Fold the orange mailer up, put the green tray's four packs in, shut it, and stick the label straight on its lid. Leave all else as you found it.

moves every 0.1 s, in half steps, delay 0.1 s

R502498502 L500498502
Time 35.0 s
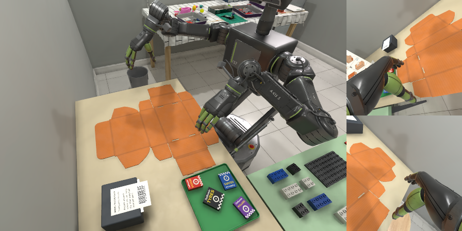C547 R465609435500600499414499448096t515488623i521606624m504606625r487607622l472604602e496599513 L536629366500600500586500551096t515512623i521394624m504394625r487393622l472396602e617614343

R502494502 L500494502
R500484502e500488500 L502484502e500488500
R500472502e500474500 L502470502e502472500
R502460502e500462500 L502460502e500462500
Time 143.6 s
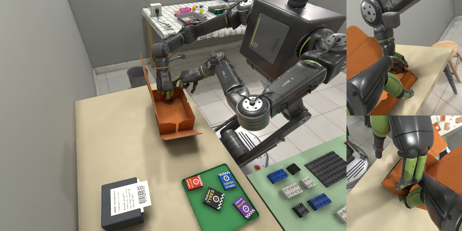C547 R492650427492599515526517405004t517534624i522553622m506553621r489543552l478541550e521606506 L514640428480598505597520486073t515496625i525406625m506410626r490460566l478461560e560599345

Rt501526489i500498499 L498538484i495516501
Rm500498499 L498538482i495517501
Rt501525490 Li496518501
L498540482i495519501
Li495520501
Rm500498500 Li495521501
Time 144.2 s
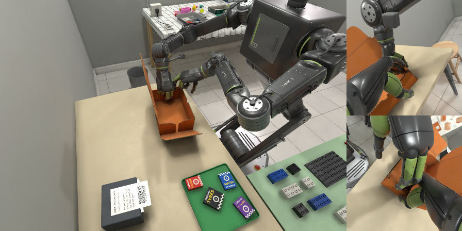C547 R492650427492598515527517405004t517534624i522554622m506553621r489543552l478541550e521606506 L514640428479598505597521485073t515496625i525406625m506410626r490460566l478461560e560599345

Li495522501
Rt501524491 Li495523501
Li495524501
Rt501523491i500499500 L500542482i495524500
Rt501522492m500499500 L500544482i495525500
hold
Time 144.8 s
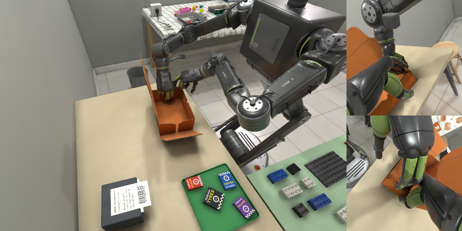C547 R492650427492598515527517405004t517534624i523554622m506553621r489543552l478541550e520606506 L514640428479598506597522485072t515496625i524407625m506410626r490460566l478461560e560599345

R502542508t500521492i499500500m500500501 L501546479i495526499
Rt500520493 L501548479
L501550479i495527499
Rm500500499 L501550479i495528499
L501552479i495528498
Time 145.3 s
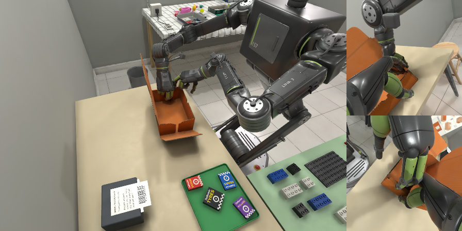C547 R492651427492598516527517405005t517534624i522555622m506554622r489543552l478541550e520606506 L514640428478597506596523485072t515496625i524407625m506410626r490460566l478461560e561600344

Rt500520493i501500500 L503554479i495529498
Li495530498
hold
Rt500519493 Li495532498
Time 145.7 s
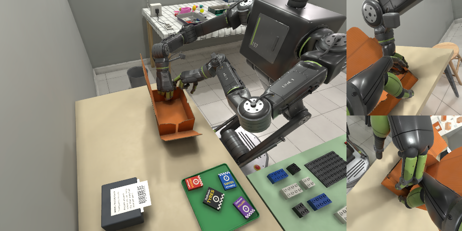C547 R492651427492598516527517405006t517534624i523555623m506554622r489543552l478541550e520606506 L514640428477597506596523485072t515496625i524407625m506410626r490460566l478461560e561600344

hold
Rt501523491i499498499m500498499 Li495533498
R502542510t502531486i499494497m500494497 Li495533497
R502544510498502490500i499493497
Rt502533485i499493497m499493497 L503554477i495534497
R502544508i499493498
hold
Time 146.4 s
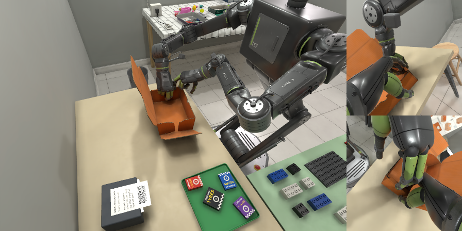C547 R492651427492599515527517405004t517534624i522554622m505553621r489543552l478541550e521607506 L514640428477597507596524485072t515496625i525407625m506410626r490460566l478461560e561600344

R502546508
L503556477
R502548510
hold
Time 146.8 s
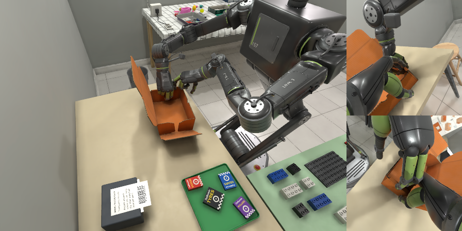C547 R492651427492599515527517405004t517534624i522553622m505552621r489543552l478541550e521607506 L514640428477597507596524485072t515496625i525407625m506410626r490460566l478461560e561600344

hold
R502538510t501518494i499497499m500497499r500500502 L502546481
R502528510t500500499i500499500m500499500r500500501l500500501 L499536486
R502518508t500498500i500502500m500502500l500500501 L496528491
